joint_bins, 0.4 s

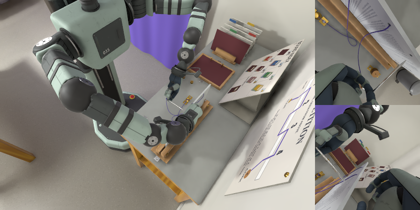R joints 110 15 33 65 -33 -47 -69, 569 0 984, -1 34 -94, -5 94 34, 11, tips 14 23 91, 14 56 92, 6 37 62, -9 34 55. L joints 91 45 88 118 46 -6 82, 446 -3 970, 13 -98 -17, 1 -17 99, 0, tips 15 -32 90, 17 -42 92, 5 -37 58, -9 -35 51. Torso joints 719. Base. Camera 678 -334 1620, -33 38 -86, 75 66 0

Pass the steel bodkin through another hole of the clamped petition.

128 128 128 128 128 128 128 35 128 128 128 128 128 128 128 128 128 128 128 128 129 124 127 113 128 116 121 0 128 128 128 128 128 128 128 128 128 128 128 128 128 128 128 128
